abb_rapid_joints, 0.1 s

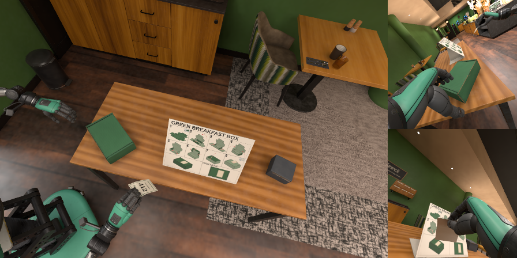R joints -1 52 7 119 69 4 -6, 576 -279 203, 84 39 -38, 41 -1 91, 0, tips 15 43 124, 18 52 126, 4 56 124, -12 56 120, -27 52 110. L joints 32 96 -24 121 126 -34 -31, 480 243 164, 15 -33 -93, -70 63 -34, 80, tips 15 1 125, 21 -94 126, 4 -94 125, -12 -95 122, -27 -94 107. Torso joints 182. Base. Camera 616 -521 1065, 36 33 -87, 78 -62 9
T_ROB_R: MoveAbsJ [-0.5,52.0,6.6,119.4,69.2,3.7,-6.2], vmax, fine, tool0;
T_ROB_R: g_MoveTo 0.0;
T_ROB_R: Set_thumb [14.6,42.5,123.5];
T_ROB_R: Set_index [17.6,52.0,125.6];
T_ROB_R: Set_middle [4.2,56.2,123.7];
T_ROB_R: Set_ring [-11.8,55.6,120.4];
T_ROB_R: Set_little [-27.3,52.2,109.6];
T_ROB_L: MoveAbsJ [32.1,95.9,-23.7,121.0,126.1,-33.6,-31.4], vmax, fine, tool0;
T_ROB_L: g_MoveTo 80.3;
T_ROB_L: Set_thumb [14.9,1.0,124.8];
T_ROB_L: Set_index [21.1,-94.3,125.7];
T_ROB_L: Set_middle [4.2,-94.3,125.3];
T_ROB_L: Set_ring [-12.0,-95.1,122.0];
T_ROB_L: Set_little [-27.1,-94.1,107.3];
Set_torso [181.6];
Set_base [0.0,0.0,0.0];

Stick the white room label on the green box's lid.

T_ROB_R: MoveAbsJ [-0.5,52.2,6.5,119.3,69.3,3.9,-6.0], vmax, fine, tool0;
T_ROB_R: Set_thumb [19.9,56.5,118.3];
T_ROB_R: Set_index [19.2,37.5,119.6];
T_ROB_R: Set_middle [4.4,54.0,123.1];
T_ROB_R: Set_ring [-11.8,56.4,120.4];
T_ROB_R: Set_little [-27.2,52.1,109.6];
T_ROB_L: MoveAbsJ [32.0,95.8,-23.5,121.1,125.7,-33.7,-31.1], vmax, fine, tool0;
T_ROB_L: g_MoveTo 80.4;
T_ROB_L: Set_thumb [14.9,0.9,124.8];
T_ROB_L: Set_index [21.1,-94.5,125.7];
T_ROB_L: Set_middle [4.4,-94.4,125.2];
T_ROB_L: Set_ring [-12.1,-95.5,121.6];
T_ROB_L: Set_little [-27.2,-95.0,107.1];
Set_base [-9.7,25.2,-0.7];
